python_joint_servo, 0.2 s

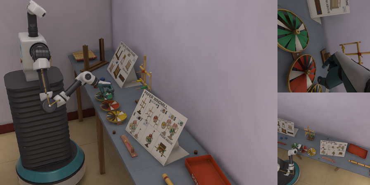R joints -5 28 132 3 -73 -14, 434 -359 874, 27 -51 -82, 93 36 8, 17, tips 15 24 125, 15 69 126, 6 44 74, -10 40 66, -21 39 60. Torso joints 294. Base. Camera -164 -2173 1917, 36 81 -47, 91 -41 1
arm.servo_j([-0.079, 0.484, 2.304, 0.056, -1.266, -0.251])
arm.gripper.move(0.017)
arm.move_thumb(0.015, 0.024, 0.125)
arm.move_index(0.015, 0.069, 0.126)
arm.move_middle(0.006, 0.044, 0.074)
arm.move_ring(-0.010, 0.040, 0.066)
arm.move_little(-0.021, 0.039, 0.060)
torso.move(0.294)
base.move(0.000, 0.000, 0.000)

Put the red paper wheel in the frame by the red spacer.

arm.servo_j([-0.121, 0.453, 2.281, 0.055, -1.219, -0.390])
arm.gripper.move(0.016)
arm.move_thumb(0.015, 0.025, 0.125)
arm.move_index(0.015, 0.068, 0.126)
arm.move_middle(0.006, 0.043, 0.074)
arm.move_ring(-0.010, 0.041, 0.067)
arm.move_little(-0.021, 0.039, 0.059)
